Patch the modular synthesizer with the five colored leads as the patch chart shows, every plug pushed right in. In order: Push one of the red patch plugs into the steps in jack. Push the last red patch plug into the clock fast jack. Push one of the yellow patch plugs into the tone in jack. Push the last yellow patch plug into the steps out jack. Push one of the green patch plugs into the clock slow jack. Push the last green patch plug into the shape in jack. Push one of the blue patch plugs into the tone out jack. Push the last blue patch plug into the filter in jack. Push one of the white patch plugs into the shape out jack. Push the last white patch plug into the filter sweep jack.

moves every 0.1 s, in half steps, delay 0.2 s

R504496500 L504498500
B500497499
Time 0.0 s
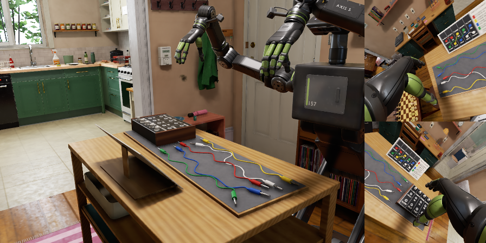C515 R509518583500600500422500437096t515488623i521606624m504606625r487607622l472604602e557522644 L567521473500600499578500563096t515512623i521394624m504394625r487393622l472396602e649502453

B499491497
B498481494
B497472491
B496463488
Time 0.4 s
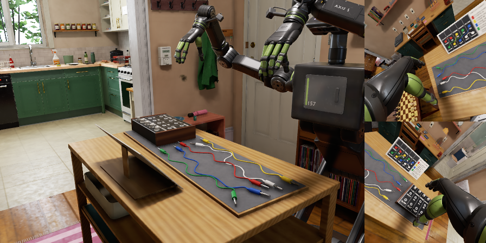C515 R508518585500600500422500437096t515488623i521606624m504606625r487607622l472604602e557521645 L566521474500600500578500562096t515512623i521394624m504394625r487393622l472396602e647502454

R497502508 B494456485
B493450483
B493447482
B493444481
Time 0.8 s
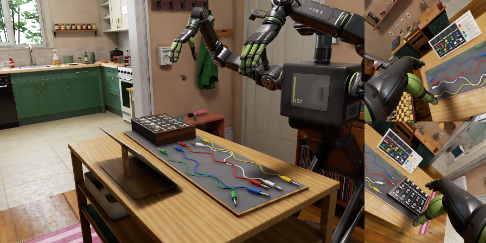C515 R500518606500600500420500440096t515488623i521606624m504606625r487607622l472604602e552522662 L553521493501600500580500559096t515512623i521394624m504394625r487393622l472396602e636502468

B493443481
B493443481
B494446482
B494450483
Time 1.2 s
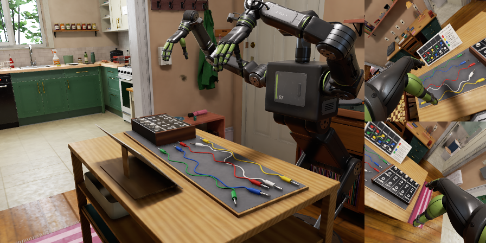C515 R489518640500600500416500446096t515488623i521606624m504606625r487607622l472604602e544522695 L535521524501600499584500554096t515512623i521394624m504394625r487393622l472396602e614502495

B495455485
B496462488
B496469490
B497478492
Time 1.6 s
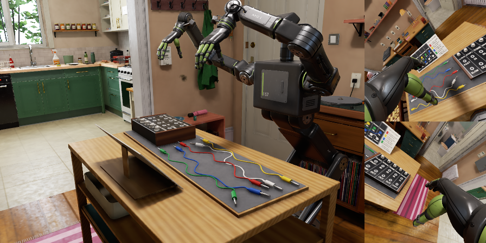C515 R482518663500600499414500449096t515488623i521606624m504606625r487607622l472604602e540521712 L524521545501600499586500551096t515512623i521394624m504394625r487393622l472396602e603502510

B499488495
hold
hold
hold
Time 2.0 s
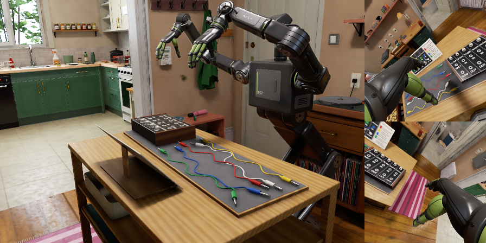C515 R480518673500600499413499451096t515488623i521606624m504606625r487607622l472604602e538521724 L519521554501600499587500549096t515512623i521394624m504394625r487393622l472396602e597502520

hold
hold
hold
hold
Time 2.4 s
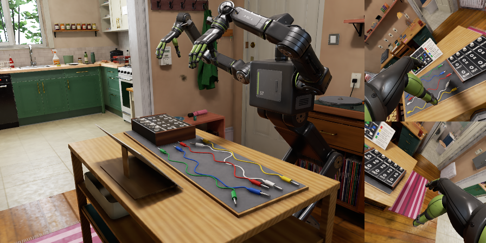C515 R480518672500600500413500451096t515488623i521606624m504606625r487607622l472604602e538521724 L519521553500600499587500549096t515512623i521394624m504394625r487393622l472396602e596502520

hold
hold
hold
hold
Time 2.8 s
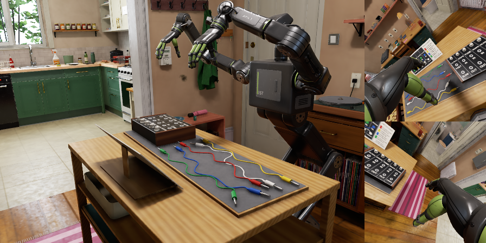C515 R480518672500600500413500451096t515488623i521606624m504606625r487607622l472604602e538521724 L519521553500600499587500549096t515512623i521394624m504394625r487393622l472396602e596502520

Li499500500m500513500r500505501
Li497500500m500539491r500528499l501515506
Li495500500m501557468r501560478l505546502
Li495500500m502547453r502559452l507563478
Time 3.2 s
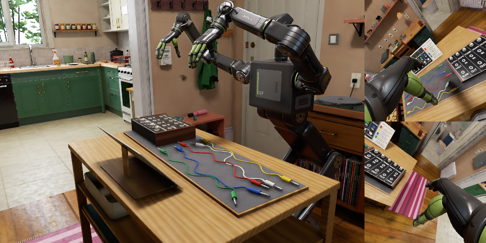C515 R480518672500600500413500451096t515488623i521606624m504606625r487607622l472604602e538521724 L519521554501600499587500549096t515512623i521394624m504401625r488396622l472396602e596502520

Lm502524459r504535447l506548454
Ll503520458
Ll501502479
Ll500499493
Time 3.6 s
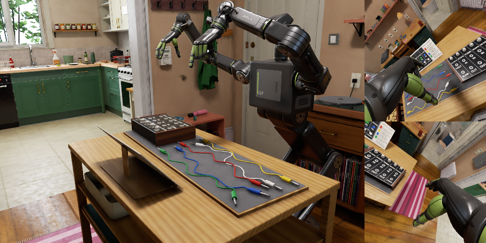C515 R480518672500600500413500451096t515488623i521606624m504606625r487607622l472604602e538521724 L519521553500600499587500549072t515512623i515395624m506456578r490460573l479463574e596502520

Lr500500499l500499497
Ll500499497
hold
Ri499500500m500493500r500499500
Ri497500500m500467494r500480501l501492504
Ri495500500m501444473r501448487l503463506
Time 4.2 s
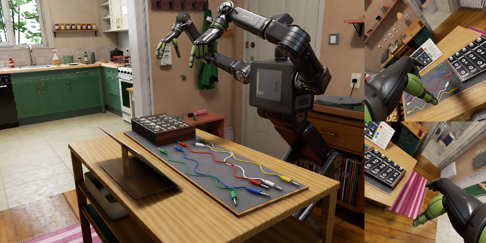C515 R480518672500600500413500451096t515488623i521606624m504606625r487607622l472604602e538521724 L519521553500600499587500549072t515512623i515395624m506457574r490460566l478461560e596502520

Ri495500500m502448457r502437457l507439486
Rm501471460r502457447l506445457
Rr502485460l504473453
Rm501497491r501498486l501496471
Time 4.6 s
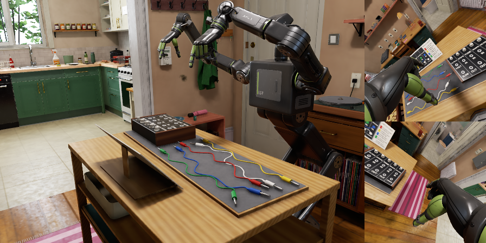C515 R480518672500600500413500451075t515488623i517605624m505552601r488555608l474566608e538521724 L519521553500600499587500549072t515512623i515395624m506457574r490460566l478461560e596502520

Rm501500494r500500498l500501491
Rr500500497l501500497
hold
Rr500500498l500500499
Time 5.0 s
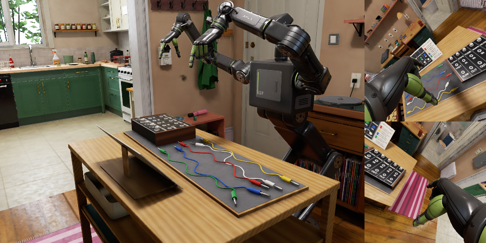C515 R480518672500600500413500451071t515488623i515605624m506543577r490539570l479539561e538521724 L519521553500600499587500549072t515512623i515395624m506457574r490460566l478461560e596502520

Rr500500499
hold
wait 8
R504482500t500511501i500484500 L500514498502500502500t500489501i500516500
R504462500t500512501i500483498 L494534494506500504500t500488501i500517498
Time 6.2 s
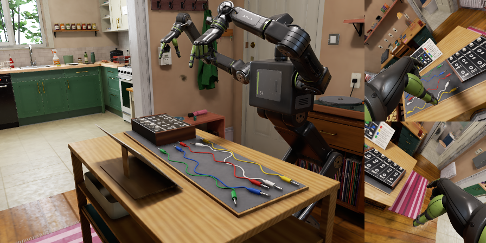C515 R480518672500600500413500451072t515488623i515605624m507544574r490540567l479539560e538521724 L519521553500600499587500549072t515512623i515395624m506457574r490460566l478461560e596502520

R504440498t500513501i500485495 L489554491511500507500t500487501i500515495
R504428494498500498500t500509497i501486483 L485566489511500507500t500491497i501514483
R505436484496500498500t500511491i501488486 L485572487511498507500t500489491i501512486
R508462469494500496500t501513483i501490490 L485572489513498509500t500487483i501510490
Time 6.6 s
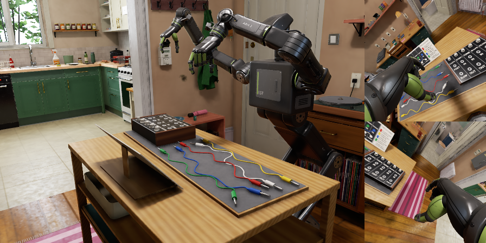C515 R480509672500600499413500451049t515501624i515587621m507544574r490540567l479539560e538517721 L517530553497600505587500549049t515499624i515413621m506457574r490460566l478461560e596507517

R510516453494500496500t501510485i501491497 L485572491513500509500t500490485i501509497e504546474
R513564441494500496500t501511490i501494499 L483572491511500507500t501489490i501506499e506544475
R513590441492500495500t501510497i501495500 L483572491511500507500t501490497i500505500e506546477
R513594441492500495500t501510499i501496500 L483572489513498509500t501490499i500504500e504550480
